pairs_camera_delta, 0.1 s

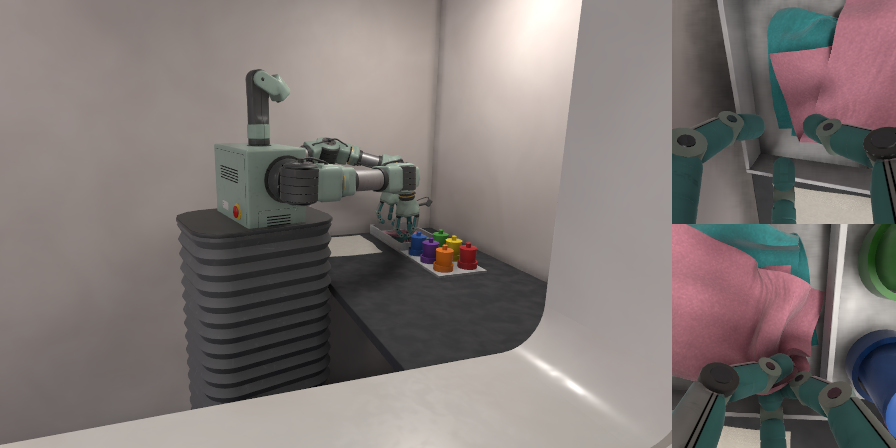R 276 47 1753, 11 94 33, -20 35 -92, 5, tips 0 -1 144, -13 8 141, -15 -3 139. L 220 -17 1937, -4 86 50, 70 38 -60, 34, tips 0 25 147, 22 -13 147, -22 -13 147. Base. Camera 1396, 1 -97 -24

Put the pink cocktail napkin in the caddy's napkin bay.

R: grip=+9 thumb thumb_x=+0 thumb_y=+15 thumb_z=-11 index index_x=-12 index_y=-22 index_z=-18 middle middle_x=+16 middle_y=+3 middle_z=-5 | L: position x=+2 y=-14 z=-6 rotation rx=-0.1 ry=+0.3 rz=-0.4 grip=-1 thumb thumb_x=+0 thumb_y=+0 thumb_z=+0 index index_x=+0 index_y=+0 index_z=+1 middle middle_x=+0 middle_y=+0 middle_z=+0 | base forward=+0 left=+0 turn_left=+0.0
